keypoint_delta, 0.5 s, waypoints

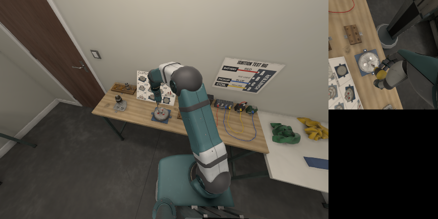R -55 647 587, -16 80 58, 21 60 -77, 39, tips 15 19 124, 24 73 125, 7 72 125. Base. Head 1 54. Camera 925, 0 81 59, 100 0 0

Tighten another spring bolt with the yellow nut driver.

R483500498542512491521490517t501512498i499494499m500493499 B500500500 E499500
